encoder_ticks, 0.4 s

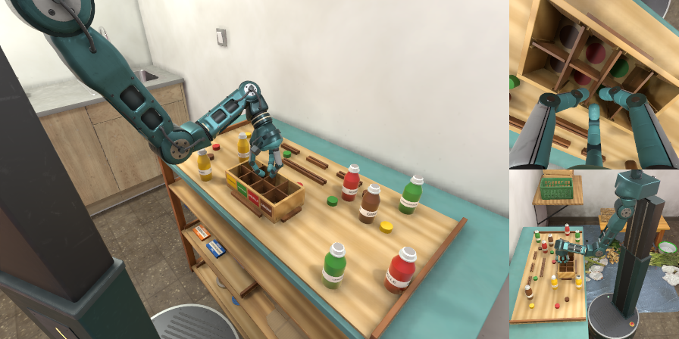R joints 27 18 92 -46 -106 -103, 394 -255 87, -5 -6 -100, 49 87 -8, 20, tips 0 -18 152, 16 9 152, -16 9 152. Torso joints 837. Base. Camera -266 -475 577, 76 31 -57, 35 -94 -4
2355,2252,3093,1520,841,881,20,0,-18,152,16,9,152,-16,9,152,837,0,0,2048

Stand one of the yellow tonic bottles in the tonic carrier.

2347,2251,3138,1519,834,829,38,0,-27,152,24,13,152,-24,13,152,837,0,0,2048
